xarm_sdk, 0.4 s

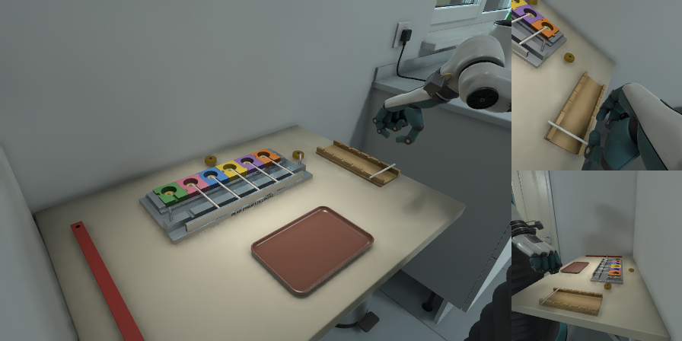R 363 -359 95, 1 0 -100, 92 -39 0, 7, tips 18 31 106, 18 63 108, 6 43 74, -10 40 66, -22 39 59. Base. Camera 317 377 425, 40 -75 -53, -87 -49 2
arm.set_servo_cartesian([363.2, -359.3, 95.4, 179.8, -0.3, 67.1])
arm.set_gripper_position(60)
arm.move_thumb(17.6, 31.3, 106.1)
arm.move_index(17.8, 62.7, 107.9)
arm.move_middle(6.1, 43.3, 74.0)
arm.move_ring(-10.1, 40.4, 65.9)
arm.move_little(-21.7, 38.9, 59.4)
base.move(0.0, 0.0, 0.0)

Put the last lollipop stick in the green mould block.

arm.set_servo_cartesian([366.6, -354.4, 29.4, 179.9, 0.1, 67.5])
arm.set_gripper_position(63)
arm.move_thumb(17.9, 31.5, 106.1)
arm.move_index(17.7, 62.6, 107.9)
arm.move_middle(6.5, 43.1, 74.2)
arm.move_ring(-10.1, 40.1, 65.1)
arm.move_little(-21.5, 38.9, 59.5)
